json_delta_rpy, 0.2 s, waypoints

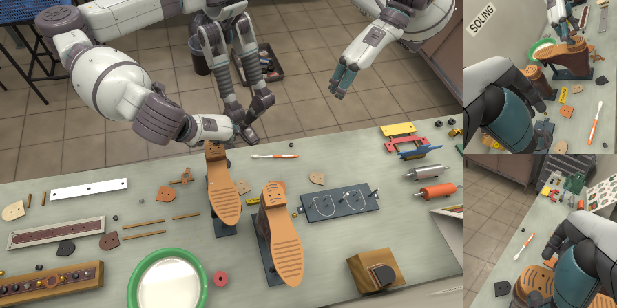R 533 -477 250, -19 8 -98, 37 93 1, 36, tips 22 19 142, 23 96 144, 9 54 93. L 621 -128 373, -1 0 -100, -29 96 0, 31, tips 22 -32 153, 29 -83 155, 5 -84 154. Base. Camera 909 -685 909, -41 30 -86, 54 84 3

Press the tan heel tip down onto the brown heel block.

{"right": {"position": {"x": 1.3, "y": 0.1, "z": -0.1}, "rotation": {"roll": -0.5, "pitch": -0.9, "yaw": 0.0}, "grip": 0.26, "thumb": {"thumb_x": 1.5, "thumb_y": 4.5, "thumb_z": -7.5}, "index": {"index_x": 1.5, "index_y": -3.8, "index_z": -7.0}, "middle": {"middle_x": 0.0, "middle_y": 0.2, "middle_z": 0.2}}, "left": {"position": {"x": 0.0, "y": 0.1, "z": 0.0}, "thumb": {"thumb_x": -0.1, "thumb_y": 0.0, "thumb_z": 0.1}, "index": {"index_x": 0.0, "index_y": 0.1, "index_z": 0.0}, "middle": {"middle_x": 0.3, "middle_y": -0.7, "middle_z": 0.2}}, "base": {"forward": 0.1, "left": 0.1, "turn_left": 0.0}}
